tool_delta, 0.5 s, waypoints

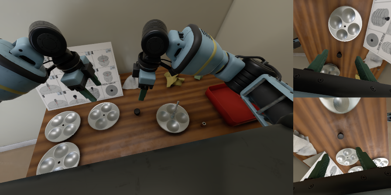R -21 351 298, -20 98 0, 3 0 -100, 69. L -202 346 291, 21 98 2, -3 -1 100, 70. Base. Camera 563, 0 80 60, 100 0 0

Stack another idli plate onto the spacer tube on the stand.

R404497605499499495500 L632495561500500495500 B500500500
